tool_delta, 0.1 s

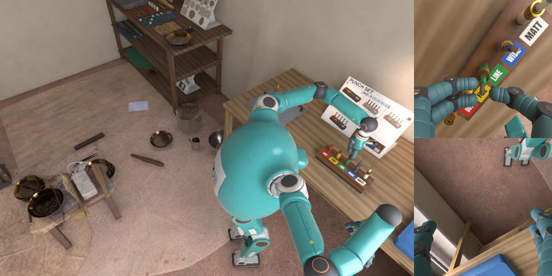R 573 1067 411, 0 100 0, -7 0 100, 126, tips 0 -75 146, 12 74 147, -12 74 147. L 753 1172 919, 3 100 3, -35 4 -94, 13, tips 0 16 129, 12 -15 131, -12 -14 130. Base. Camera 1306, 0 75 66, 100 0 0

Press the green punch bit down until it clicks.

R500500500 L496500479501499500498t500498500i500502500m500501500
